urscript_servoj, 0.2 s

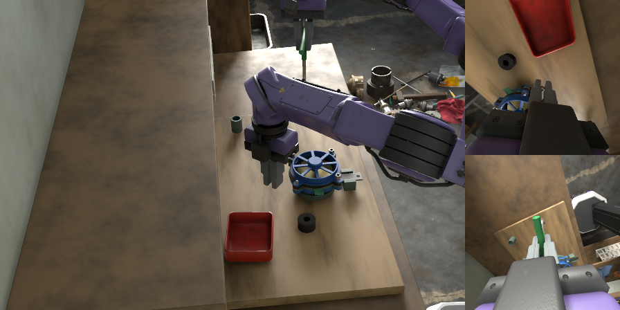R joints 107 67 103 102 -8 -158 -153, 452 -339 215, 0 0 -100, -99 17 0, 11. L joints 122 4 58 72 -22 -91 136, 536 -15 93, 0 -1 -100, 82 -57 0, 9. Torso joints 607. Base. Camera 538 1027 982, 6 -78 -62, -100 -1 -7
servoj([1.8632, 1.1684, 1.8011, 1.7722, -0.1393, -2.7540, -2.6717]) # right
rq_move(225) # right
servoj([2.1234, 0.0667, 1.0198, 1.2566, -0.3923, -1.5902, 2.3777]) # left
rq_move(231) # left
set_torso([0.607])
set_base([0.000, 0.000, 0.0000])

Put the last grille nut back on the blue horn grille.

servoj([1.8699, 1.1690, 1.7973, 1.7732, -0.1338, -2.7570, -2.6678]) # right
rq_move(255) # right
servoj([2.2098, 0.1017, 1.0254, 1.3904, -0.3688, -1.5651, 2.4852]) # left
rq_move(255) # left
